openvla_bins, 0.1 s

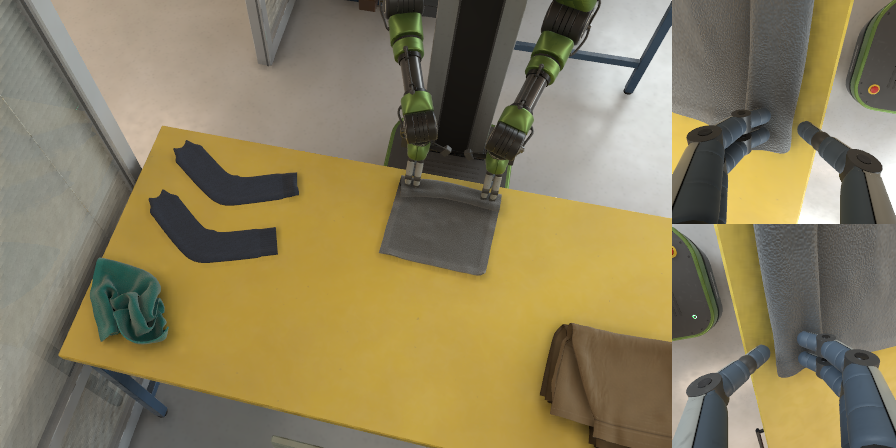R 213 -129 1763, -3 69 72, -23 70 -68, 28, tips 0 -23 146, 12 22 147, -12 22 147. L 411 -92 1735, -3 69 73, 23 -70 67, 28, tips 0 23 145, 12 -22 147, -12 -22 147. Base. Camera 2328, -3 -47 -88

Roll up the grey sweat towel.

128 129 128 131 128 128 56 128 128 128 128 128 128 128 128 128 128 128 128 128 128 128 56 128 128 128 128 128 128 128 128 128 128 128 128
